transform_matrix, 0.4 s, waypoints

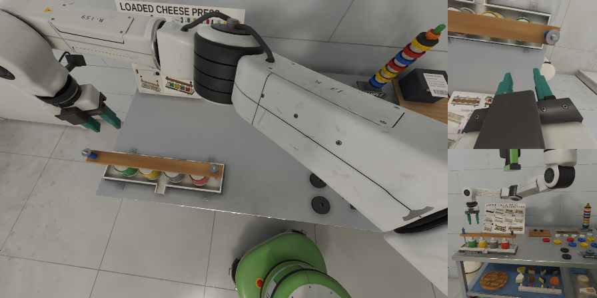R 835 377 184, 0 0 -100, 23 97 0, 46. Base. Head -24 69. Camera 493 172 583, 33 -15 -93, -41 -91 0
matrix: -0.974 0.225 0.003 0.835 0.225 0.974 -0.004 0.377 -0.004 -0.003 -1.000 0.184; gripper: 0.046
base: 0.000 0.000 0.000
head: -0.419 1.200

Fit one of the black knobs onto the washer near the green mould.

matrix: -0.971 -0.239 0.006 0.866 -0.239 0.971 -0.002 0.255 -0.005 -0.003 -1.000 0.165
